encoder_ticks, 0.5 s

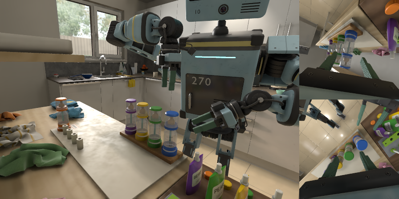R joints 128 37 -95 123 111 -87 128, 346 -122 282, 0 1 -100, 69 73 1, 64. L joints 71 47 -80 133 45 -36 20, 360 6 153, 29 -81 -51, 95 33 1, 72. Torso joints 490. Base. Camera 907 128 380, -83 -49 -25, -51 86 3
3501,2466,967,3445,3307,1055,3507,64,2858,2588,1135,3565,2566,1633,2281,72,490,0,0,2048

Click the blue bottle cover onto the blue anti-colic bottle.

done
